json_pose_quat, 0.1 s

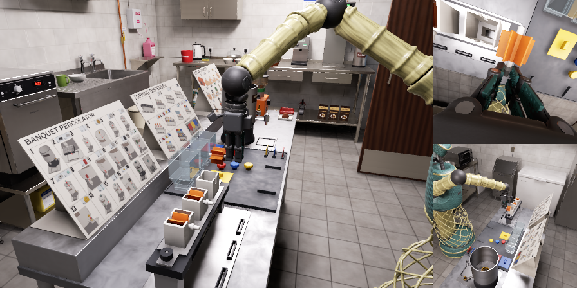R 761 -14 230, -1 0 -100, -9 -100 0, 14. Base. Camera 642 829 614, 19 -91 -38, -98 -21 0
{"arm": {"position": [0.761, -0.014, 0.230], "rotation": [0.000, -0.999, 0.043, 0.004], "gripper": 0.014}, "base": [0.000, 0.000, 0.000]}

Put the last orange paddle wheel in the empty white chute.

{"arm": {"position": [0.771, 0.025, 0.239], "rotation": [0.002, -0.999, 0.044, 0.002], "gripper": 0.007}}
